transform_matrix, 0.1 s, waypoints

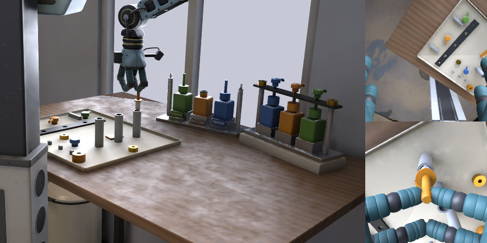R 351 -211 135, 0 0 -100, -88 -47 0, 3, tips 19 -9 109, 19 10 109, -19 6 107, -19 -6 107. L 472 145 453, 0 0 -100, 0 -100 0, 112, tips 19 66 131, 19 -66 131, -19 -66 131, -19 66 131. Base. Camera -1075 -464 478, 96 7 -28, 9 -99 6
right matrix: 0.466 -0.885 0.001 0.351 -0.885 -0.466 0.000 -0.211 0.000 -0.001 -1.000 0.135; gripper: 0.003; thumb: 0.019 -0.009 0.109; index: 0.019 0.010 0.109; middle: -0.019 0.006 0.107; ring: -0.019 -0.006 0.107
left matrix: 1.000 0.000 -0.003 0.472 0.000 -1.000 0.000 0.145 -0.003 0.000 -1.000 0.453; gripper: 0.112; thumb: 0.019 0.066 0.131; index: 0.019 -0.066 0.131; middle: -0.019 -0.066 0.131; ring: -0.019 0.066 0.131
base: 0.000 0.000 0.000

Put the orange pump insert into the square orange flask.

right matrix: 0.480 -0.877 -0.003 0.351 -0.877 -0.480 -0.001 -0.211 0.000 0.003 -1.000 0.183; gripper: 0.000; thumb: 0.019 -0.004 0.105; index: 0.019 0.002 0.103; middle: -0.019 0.001 0.103; ring: -0.019 -0.001 0.104
left matrix: 1.000 0.000 -0.001 0.472 0.000 -1.000 -0.001 0.145 -0.001 0.001 -1.000 0.453
